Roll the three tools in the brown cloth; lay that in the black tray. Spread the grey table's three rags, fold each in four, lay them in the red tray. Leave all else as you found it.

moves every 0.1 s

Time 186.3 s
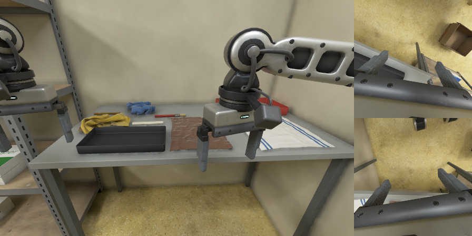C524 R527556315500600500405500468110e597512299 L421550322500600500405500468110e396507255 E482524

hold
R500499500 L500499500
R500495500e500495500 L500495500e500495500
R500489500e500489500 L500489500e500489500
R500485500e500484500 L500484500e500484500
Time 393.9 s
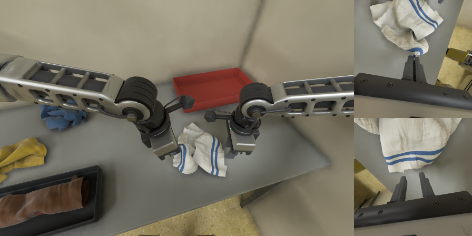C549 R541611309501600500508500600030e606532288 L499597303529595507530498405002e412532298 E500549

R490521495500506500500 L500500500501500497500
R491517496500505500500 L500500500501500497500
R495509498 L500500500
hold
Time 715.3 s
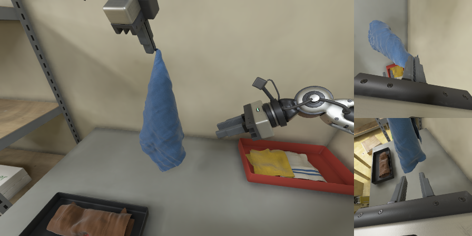C532 R529566339419554525530501595029e620544270 L483514353517583553525444579002e422497283 E494532

R496501499499503499500 L498500502492472479500
R495500499499504499503 L498500502491471478500
R495501498500504499500 L498501502490469477500
R495500498500504499500 L498501502490468477500e497500499
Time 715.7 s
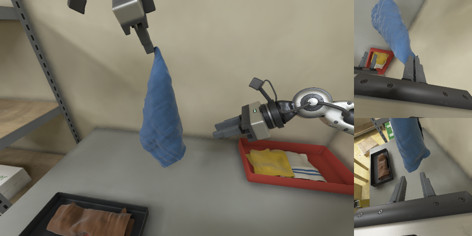C532 R527567338422555529535501594032e620544271 L482514354521583551472455585002e421498283 E494532

R495501498500504499500 L499500502489468477500
R495501499500504499500 L498500503489467477500
R495501498499504499500 L498501503488466477500
R494501498499505499500 L498501502487466477500
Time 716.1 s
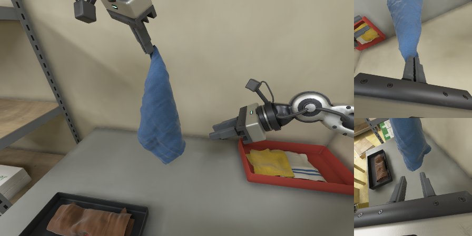C532 R525567337424556533541501591032e620543271 L482515355525584549425486564002e420499283 E494532

R494501498500505499500 L499501502487466477500e498500499
R495500499500504500500 L498501502487466477500
R495500499500504500500 L498500502486466478500
R495501498500504499500 L498500503485467478500
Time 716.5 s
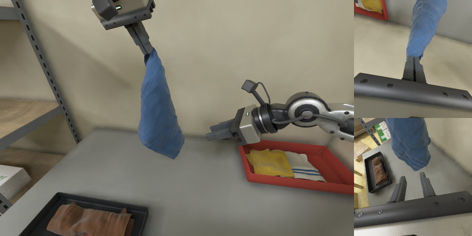C532 R523567337427557538547501588032e620543272 L481515356530584546405523519002e419499283 E494532

R495501498500504499500e499496503 L499501503486468479500e499499499
R495501499500504500500 L499501502486468479500
R495500498500504500500 L498500502486468480500
R495500498500504500500 L498500502485469481500
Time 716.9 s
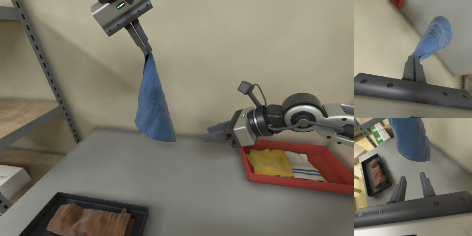C532 R521568336430557542552501585032e619542273 L480515357534583544419550469002e419499283 E494532

R495500499500504500500 L498501502485471482500
R495500499500504500500 L499501502486473483500
R496501499500504500500 L498501502487474484500e499498499
R496501498500503500500 L498500502487475485500
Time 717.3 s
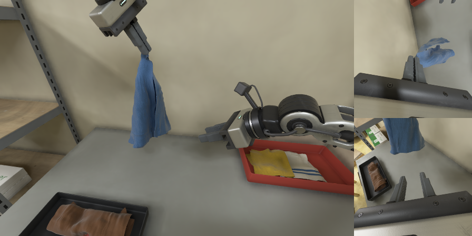C532 R519568335433557546557501582032e618542274 L480516358538583541454555431002e419500283 E494532

R497501498500503500500 L499499502487476486500
R497500499500503500500 L499500502488478488500
R497500499500502500500 L499501501489480489500
R497500499500502500500 L499501501489482489500
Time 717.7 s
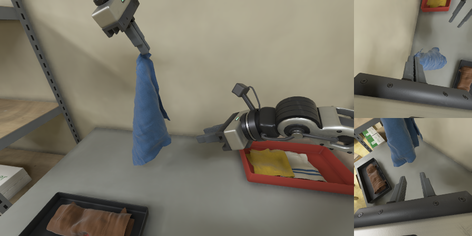C532 R517568335434557549560501580032e618543276 L479516358541583539490547412002e419500283 E494532

R497501499500502500500 L499501501490483490500
R497501500500502500500 L500500501491485491500
R498500500500502500500 L499500501492486492500
R498500499500502500500 L499500501493487493500
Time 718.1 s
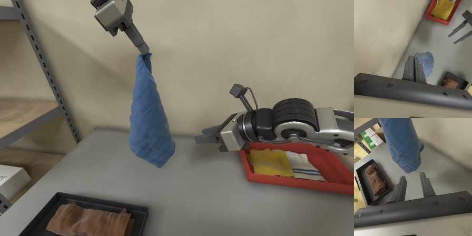C532 R516568334436557551563501578032e617543277 L479516359543582538516534407002e419500283 E494532

L499500501494489495500
R498500499500501500500 L499500501494491495500e501497498
L500500501495492495500
R499500500500501500500 L500500500496493496500
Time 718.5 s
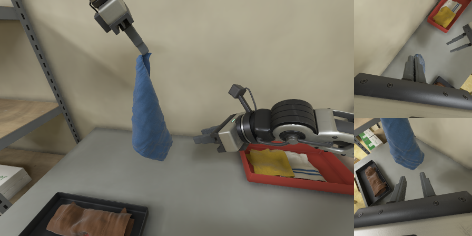C532 R515568334437557552564501577032e616543277 L478516359544582537532524408002e419499283 E494532

R499501500 L500500500497494497500
R499501499500501500500 L499500500497495498500
L499500501497496498500
L500500501498497498500
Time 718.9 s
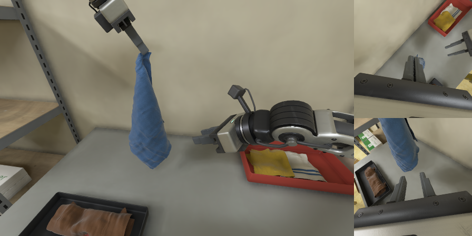C532 R515568334437557553565500576032e616544278 L478516359545582537540519410002e419499283 E494532

R499500500 L500501500498497498500
R499500500500501500500 L500500500498497498500
hold
hold
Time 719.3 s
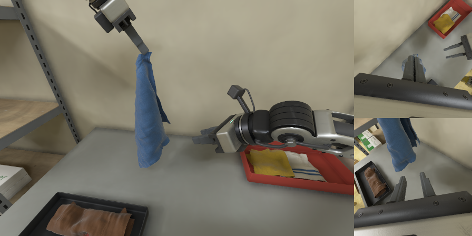C532 R515568334438557553566501576032e616544278 L478516360545581536543515411002e419499283 E494532

hold
hold
hold
hold
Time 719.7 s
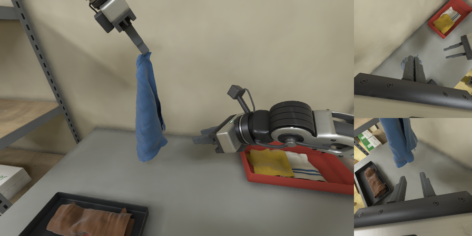C532 R515568334438557553566501576032e616544278 L478516359545581536543515411002e419499283 E494532

hold
hold
hold
hold
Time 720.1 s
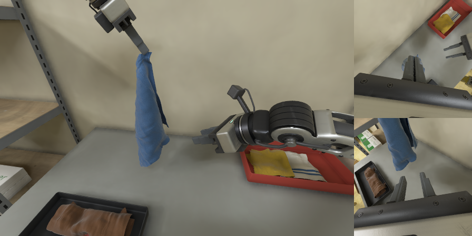C532 R515568334438557553566501576032e616544278 L478516359545581536543515411002e419499283 E494532

hold
hold
hold
hold
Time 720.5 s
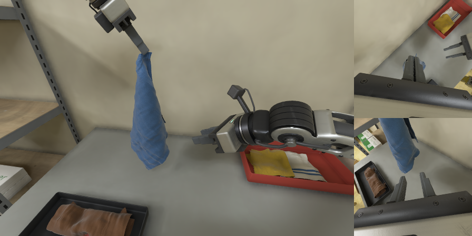C532 R515568334438557553566501576032e616544278 L478516359545581536543515411002e419499283 E494532

hold
hold
hold
hold
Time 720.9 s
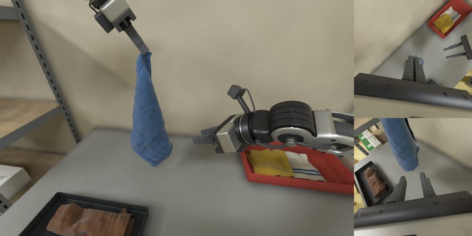C532 R515568334438557553566500576032e616544278 L478516359545581536543515411002e419499283 E494532

hold
hold
hold
hold
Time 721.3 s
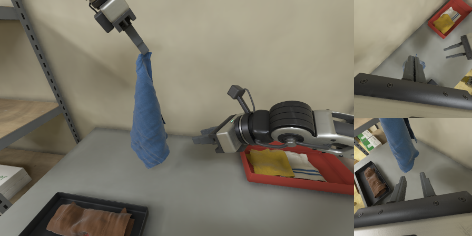C532 R515568334438557553566501576032e616544278 L478516359545581536543515411002e419499283 E494532

hold
hold
hold
hold
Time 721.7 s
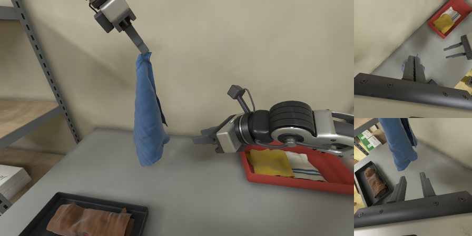C532 R515568334438557553566501576032e616544278 L478516359545581536543515411002e419499283 E494532

hold
hold
hold
hold
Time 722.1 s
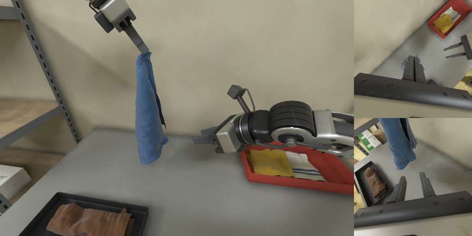C532 R515568334438557553566501576032e616544278 L478516359545581536543515411002e419499283 E494532

hold
hold
hold
hold
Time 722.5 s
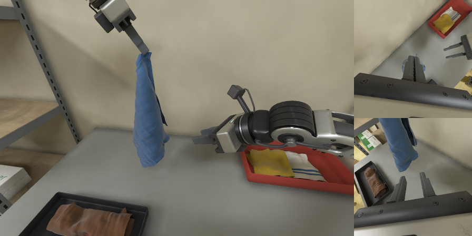C532 R515568334438557553566501576032e616544278 L478516359545581536543515411002e419499283 E494532

hold
hold
hold
hold
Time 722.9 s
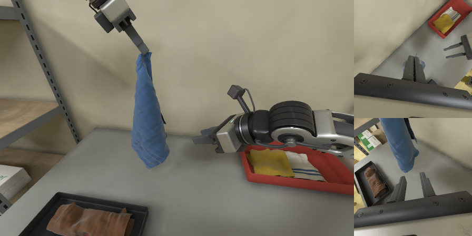C532 R515568334438557553566501576032e616544278 L478516359545581536543515411002e419499283 E494532

hold
hold
hold
hold
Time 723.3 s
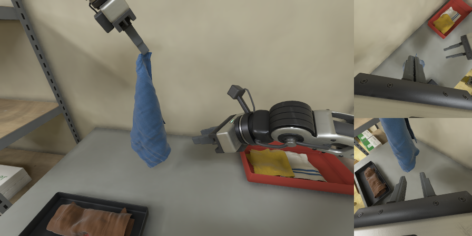C532 R515568334438557553566501576032e616544278 L478516359545581536543515411002e419499283 E494532

hold
hold
hold
hold
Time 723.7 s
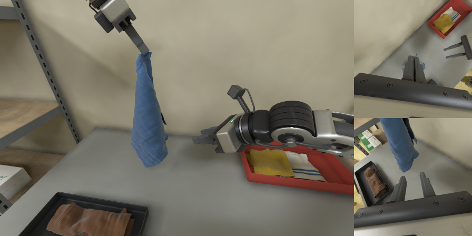C532 R515568334438557553566501576032e616544278 L478516359545581536543515411002e419499283 E494532

hold
hold
hold
hold
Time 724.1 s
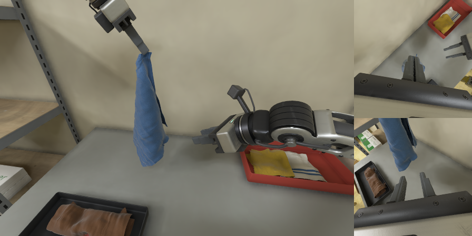C532 R515568334438557553566501576032e616544278 L478516359545581536543515411002e419499283 E494532

hold
hold
hold
hold
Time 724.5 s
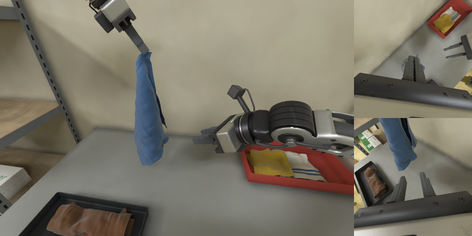C532 R515568334438557553566501576032e616544278 L478516359545581536543515411002e419499283 E494532

R495500505501502500500
R491501511501504500497
R486502515501506500500
R484502517501507501500
